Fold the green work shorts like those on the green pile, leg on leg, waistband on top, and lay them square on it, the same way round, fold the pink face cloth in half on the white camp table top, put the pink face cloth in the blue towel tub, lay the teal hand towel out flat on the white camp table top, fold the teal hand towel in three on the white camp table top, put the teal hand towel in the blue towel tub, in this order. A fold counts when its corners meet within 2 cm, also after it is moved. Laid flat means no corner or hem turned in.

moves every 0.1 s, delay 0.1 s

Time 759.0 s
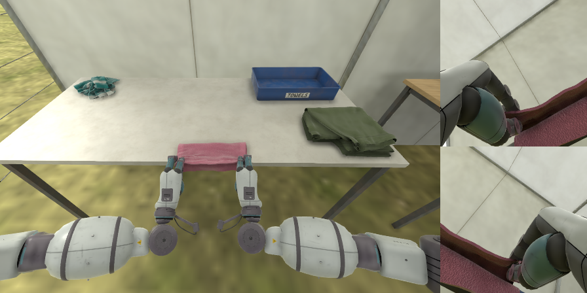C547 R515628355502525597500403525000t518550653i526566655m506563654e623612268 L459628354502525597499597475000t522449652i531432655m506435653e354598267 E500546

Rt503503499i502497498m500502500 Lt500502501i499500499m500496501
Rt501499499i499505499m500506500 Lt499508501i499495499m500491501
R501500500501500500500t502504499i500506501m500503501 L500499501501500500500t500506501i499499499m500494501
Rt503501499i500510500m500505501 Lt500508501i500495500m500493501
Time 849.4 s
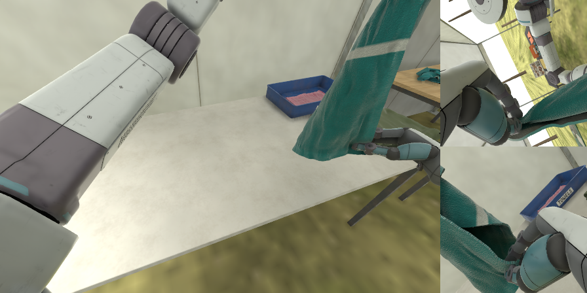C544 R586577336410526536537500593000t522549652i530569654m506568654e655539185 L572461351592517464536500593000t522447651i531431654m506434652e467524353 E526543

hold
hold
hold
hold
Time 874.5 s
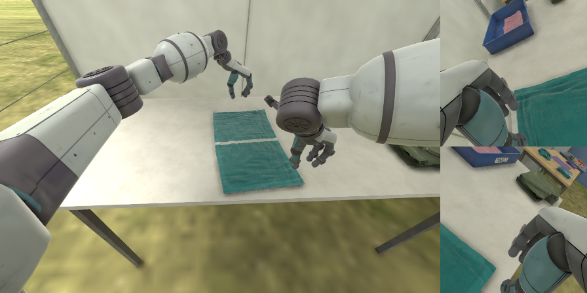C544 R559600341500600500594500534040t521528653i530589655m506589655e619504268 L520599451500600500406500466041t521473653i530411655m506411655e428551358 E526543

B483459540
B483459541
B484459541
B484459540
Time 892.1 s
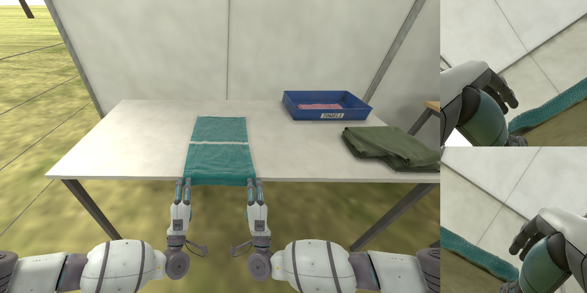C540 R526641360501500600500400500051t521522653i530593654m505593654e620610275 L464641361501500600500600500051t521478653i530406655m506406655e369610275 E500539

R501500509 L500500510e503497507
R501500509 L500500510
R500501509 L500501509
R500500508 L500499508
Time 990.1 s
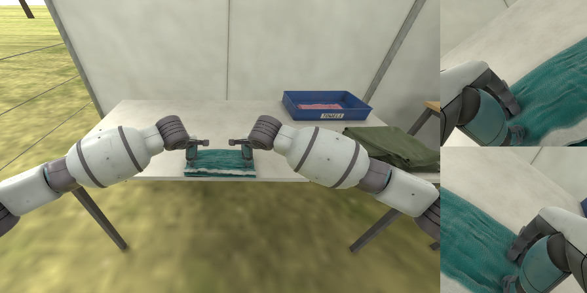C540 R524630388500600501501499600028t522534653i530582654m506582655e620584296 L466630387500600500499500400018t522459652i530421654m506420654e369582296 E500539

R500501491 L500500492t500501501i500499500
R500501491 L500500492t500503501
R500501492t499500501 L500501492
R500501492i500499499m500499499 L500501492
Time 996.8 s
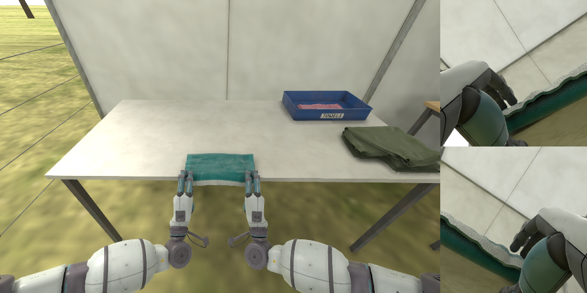C540 R524639367501500600500400500062t521517653i530600655m505599654e618620266 L465639368502500600499600500063t521484653i530401655m506400655e371619265 E500539

R500494498t501504500 L500494498t501495500m500501500
R500495498t501507500i500496500m500498500 L500495498t500498500m500501500
R500495498t500500501i499500500m501500500 L500495498t500498500i500502500m500501500
R500496498t500503500i500497500m500498500 L500496498500500499500t500495500i500504500m500503500
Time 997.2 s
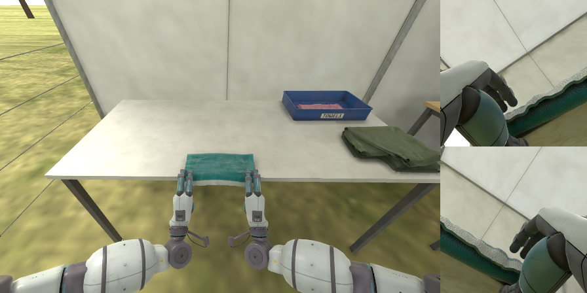C540 R524637366501500600500400500058t522520653i530598655m505598654e619619265 L465637367501500600499600500058t522481653i530402655m506402655e370619265 E500539

R500496499500499500500t500499500i500499500m500499500 L500496498t499500500i500501500m500501500
R500497499t500503500i500498500 L500496499t500496500i500503500m500502500
R500497499t500509499i500494499m500497499 L500497499t499500500i500501500
R500497499t500502500i500497500m500497500 L500497499t500497500i500503500
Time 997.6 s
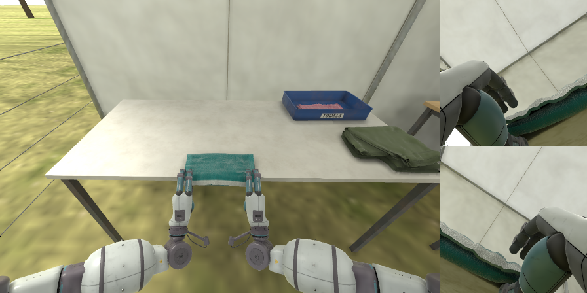C540 R524635365500500600500400500055t522521653i530596655m506597654e620618265 L465635366501500600500600500054t521479653i530405655m506404655e369618265 E500539

R500497499t500501500i500497500m500496500 L500497499t501490499i500507499m500504499
R500497499t500501500m500500501 Lt500498500i500504500m500503500
Rt500510499i500494499m500498500 L500498499t500498500m500505500
R500498500t500501500i500498500m500498500 Lt500498500i500502500m500501500
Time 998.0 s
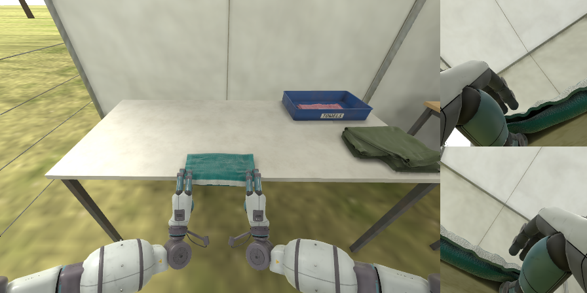C540 R524634365500500600500400500048t522525653i530592654m506594654e620618265 L465634366501500600500600500043t522472653i530411654m506407654e369618264 E500539

Rt500501500m500499500 L500499500t500501500i501500500
Rt500507499i500495500m500496500 Lt500501500i501500500m500501500
Rt500499500i500500501m500499500 Lt499500500i500501500
Rt500499500i500499500m500496500 Lt499500500i499500500m500499500
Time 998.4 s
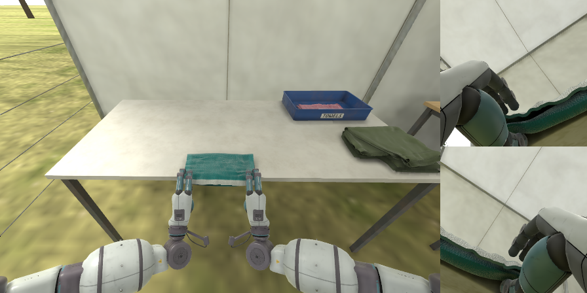C540 R524634365500500600500400500041t522529653i530589654m506592654e621618265 L465634366501500600500600500043t522473653i530411655m506408654e369618264 E500539

Rt500499501i500499500m500499500 Lt500495500i499504500m500501500
Rt500498501i500500499m500497500 Lt500499500i500501500
Ri500501500 Lt500498500i500501500m500501500
Ri500501500 Lt500501500m500503500
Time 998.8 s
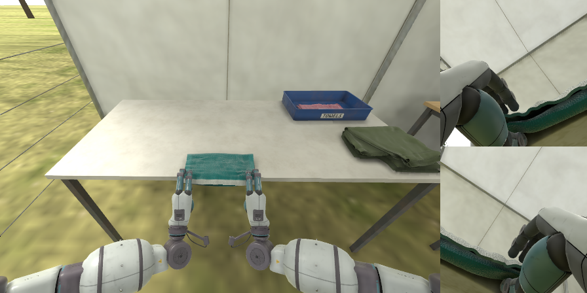C540 R524634365500500600500400500038t522529653i530587654m506588654e621618265 L465634366501500600500600500039t521471653i530413655m506410654e369618264 E500539

Rt500502500 Lt500499500i500502500m500501500
Lt500498500m500504500
Rt500507499i500497500m500498500 Lt500496500i500503500m500501500
Rt500501500i500498500 Lt500499500i500501500
Rt500504499m500499500 Lt500498500i500501500m500503500
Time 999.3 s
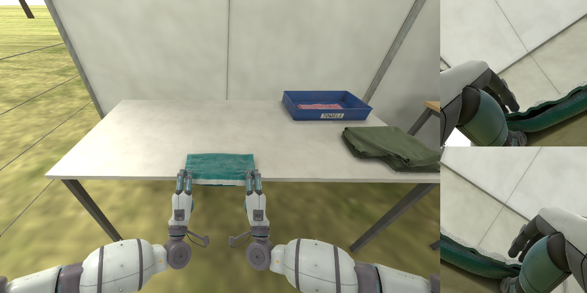C540 R524634365500500600500400500034t522532653i530586654m506587654e620618265 L465634366501500600500600500034t522469653i530415655m506413654e369618264 E500539

Rt500510498i500495499m500497499 Lt500498500i500502500m500501500
Rt500501500i500498500m500498500 Lt500492499i500505499m500502500
Rt500502500m500499500 Lt500499500i500501500m500501500
Rt501507498i500495499m500497499 Lt500498500i500501500
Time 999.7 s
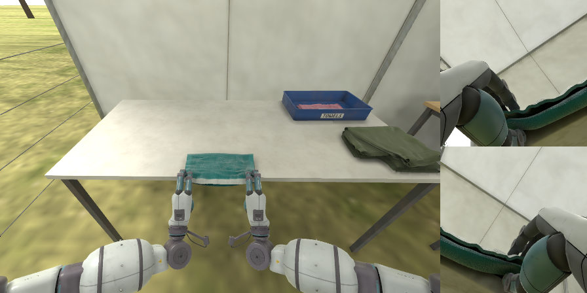C540 R524634365500500600500400500026t522537652i530583654m506584654e620618265 L465634366501500600500600500028t522465653i530419654m506415654e369618264 E500539

R500501500t502518495i500488497m500493498 Lt500493498i500505499m500503499
Rt502520494i500487496m500492498 Lt500499500i500501500m500502500
Rt501513496i500491498 Lt500499500m500500501
Rt500505499i500495499m500497500 Lt500497500i500502500m500501500
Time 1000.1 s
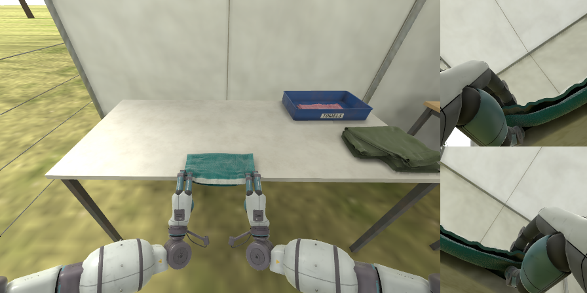C540 R524634365500500600500400500007t523549649i530575652m506578652e620618265 L465634366501500600500600500023t522462652i530421654m506417654e369618264 E500539

Rt500501500i500497500m500499500 Lt501490498i500507499m500503499
Rm500499501 Lt501487497i500509498m500505499
Rt500501500 L500501500t501485495i500510497m500506498
Rt500504499i499495499m500498500 Lt501486495i500509497m500506498
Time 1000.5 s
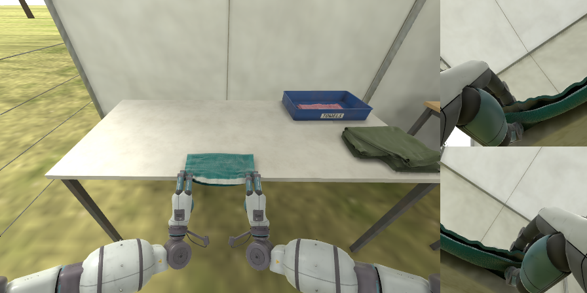C540 R524634365500500600500400500008t523548650i530575653m506577653e620618265 L465634366501500600500600500011t522454651i530426653m506420653e369618264 E500539

R500501500t501511497i499491498m500495499 Lt501486495i500510497m500506498
Rt501513496i499490497m500495498
Rt501514495i500489496m500494498 L500501500t501486495i500511497
R500501500t501515495i500488496 Lt501485495m500503500
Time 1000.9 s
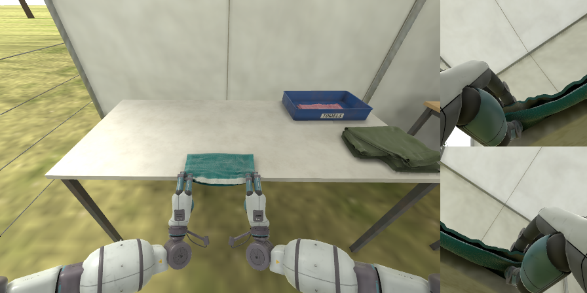C540 R524634365500500600500400500005t523549650i529575653m506575653e620618265 L465634366501500600500600500005t522452650i530427653m506425652e369618264 E500539

L500501500i499512496
R500501500m501495498 L500501501t501484495m500503500
Rt501515495i500487496 Lt501484494i499513496m500504499
R500501500m501494498 L500501500t502483494e500498503
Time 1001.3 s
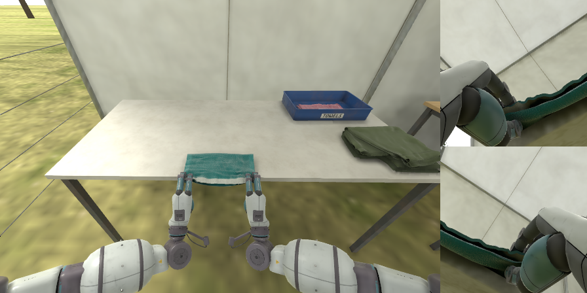C540 R524635365500500600500400500004t523550650i529575654m506574653e620618265 L465635366501500600500600500004t522451651i529427653m506426653e369618264 E500539

Ri500486495 Li500514496
Rt501516494 Li500514495m501504499
Rm500494498 Lt502482493i500515495
Lm500505499
hold
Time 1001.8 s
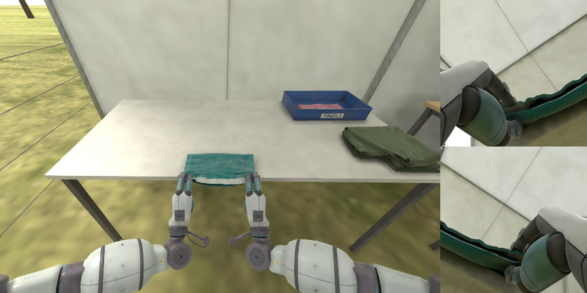C540 R524635365500500600500400500004t523550651i530575654m506574654e620618265 L465635366501500600500600500003t522452651i530428654m506428653e369618265 E500539

Ri499485495
Rm500494497 Lt502481493
Li499515495
hold
Rm500494498 Lt502480493m501505498
R500500501 L500500500499500500500i500516494
R500496501497500500500 L500496501497500500500
R500492501494500500500t501517494 L500492501494500500500t502479492
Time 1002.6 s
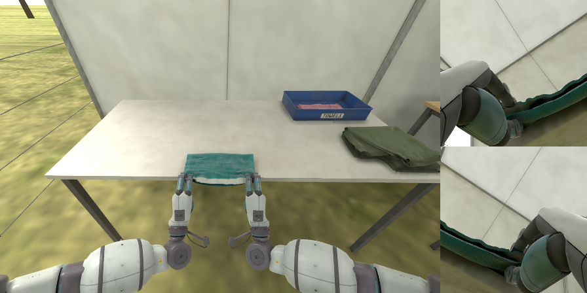C540 R524635365500501600500400501004t523550651i529574654m505573654e620618265 L465635366501501600500600499003t523452652i530428654m506428653e369617265 E500539

R500488501492501500500e509491500 L500488500492500500500
R500487501491501500500i500485495m501493497e510490501 L499488500491500500500
R500486501491500500500 L500486501491500500500
R500487501490500500500t501518493 L500485502490500501500
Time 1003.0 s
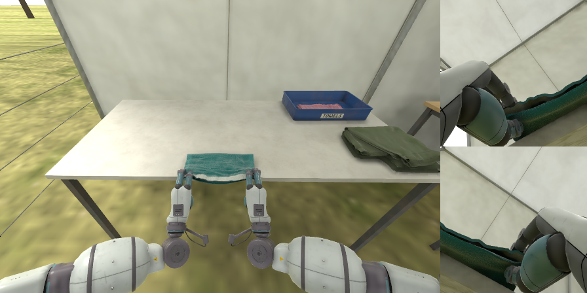C540 R524630366501513599500401513004t523549651i529574654m506573654e624615265 L465631366501513599500599487003t523452652i530428654m506429653e365614264 E500539

R500484502489500500500 L500484502489500501500m500505498
R500483503489500500500i500484495 L500483502489500500500
R500482503488500500500 L500482503488500500500e490485503
R501481504487500500500 L500482503487500500500m500505498e490484505
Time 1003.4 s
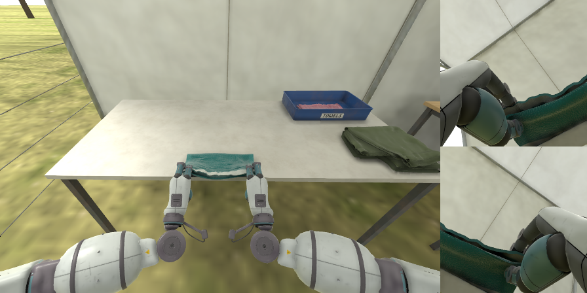C540 R524624366501529596500404529004t523549652i530574654m506573654e628611264 L465624367500529596500596471003t523452652i530429654m506429653e361610263 E500539

R501480504487500500500m500493497 L499480504487500500500e490483506
R500481504487500500500i499485494 L500480504486500500500
R500479506486500500500t501520492e507482511 L500479505486500500500i499516494
R500479506485500500500e506481513 L500480505486500500500
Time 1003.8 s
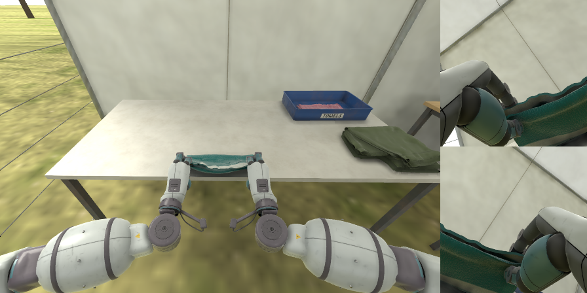C540 R524617368501547588500412547004t523548652i530573654m506572653e631605266 L465617369500547588500588453003t523452652i530429654m506430653e357603266 E500539

R500478507485500501500e504481514 L500478507486500500500
R500479507485500500500e503481515 L500478507485500500500
R500477508485500500500e502479517 L500478508485500500500
R500477508485500500500e500479518 L500478508484500500500
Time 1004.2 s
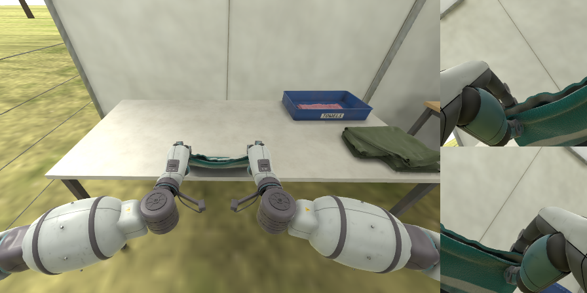C540 R524609371501565576500424565004t523548652i529573654m505572653e633597272 L465609371500565576500576435003t523453652i530429654m506430653e355596271 E500539

R500477509485500500500e499478519 L500477509484500500500
R500478508485500501500e498478519 L500477509484500500500
R500477508485500501500 L501477508485500500500
R500477508484500500500 L500477508485500500500
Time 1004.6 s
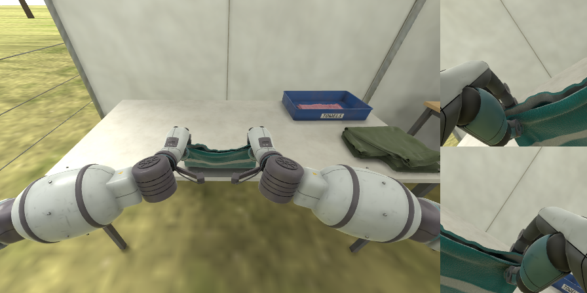C540 R524600373501580560501440580004t523548652i529572654m505572653e633588280 L465600374500580560499560420003t523453653i530430654m506430653e355587279 E500539

R500477508484500500500 L500477508485500500500
R500477508485500500500 L500477508485500500500e506476520
R500477508486500500500 L500478508485500500500t502477491e507476520
R500477508486500500500 L500478508486500500500
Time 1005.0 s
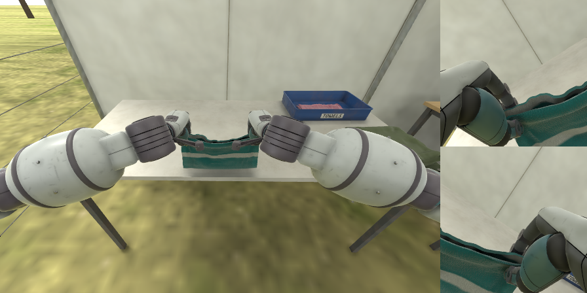C540 R524591376501591541501459591004t523548652i529572654m505571653e630579288 L465591377500591541499541409003t523453653i530430654m506430653e358578288 E500539

R500478508486500500500e491479519 L500478508486500500500
R500478508487500500500e492479517 L500478508487500500500
R500479507488500501500 L500479507487500500500
R500480506488500501500 L500480507488500500500
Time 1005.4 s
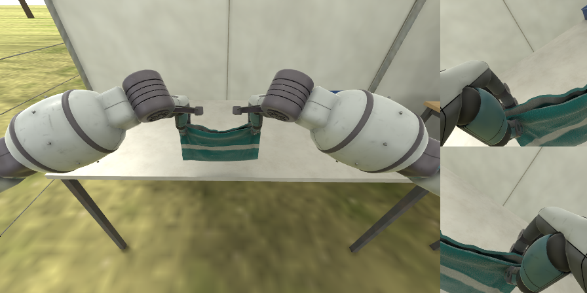C540 R524581379500598520501480598004t523547652i529572654m506571653e625569298 L465581380500598520499520402003t523453653i530430654m506430653e363568297 E500539

R500482506488500500500 L500481506489500500500
R500483506489500500500 L500482506490500500500
R500483506490500500500 L500484506490500500500
R500484505491500500500 L500485505491500500500
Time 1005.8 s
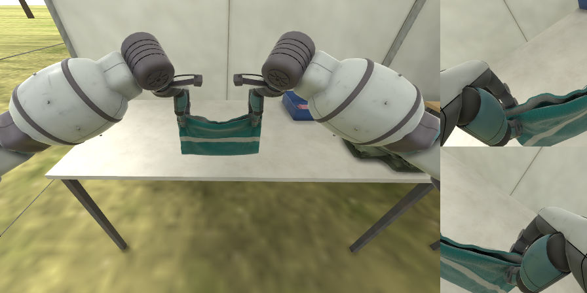C540 R524575380500600506501494600004t523547652i529572654m506571653e622565302 L465575381500600506499506400003t523453653i530430654m506430653e367563302 E500539

R500486505492500500500 L500486505492500500500
R500488504493500500500 L500488504493500501500e508487509
R500493503 L500493503496500501500
R500498501 L500497501
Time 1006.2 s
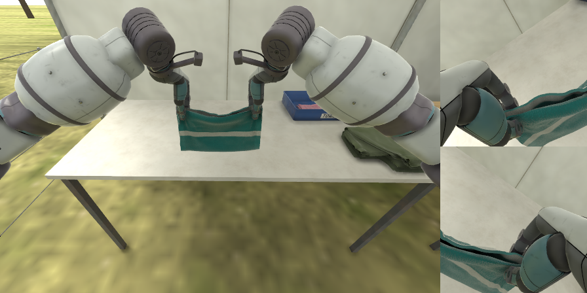C540 R524569382500600495501505600004t523547652i529572654m506571653e617560307 L465569383499600495499495400002t522453653i530430654m506430653e371559306 E500539

hold
hold
hold
hold
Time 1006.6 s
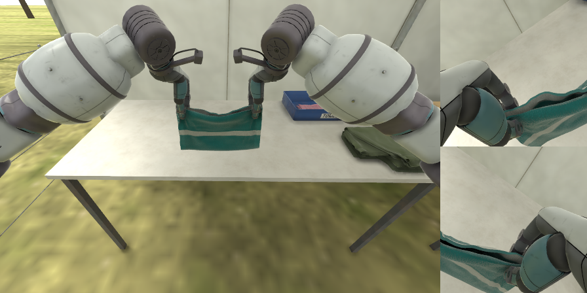C540 R524569382500600495501505600004t523547652i529572654m506571653e617560307 L465569383499600495499495400002t522453653i530430654m506430653e372558307 E500539

hold
hold
hold
hold
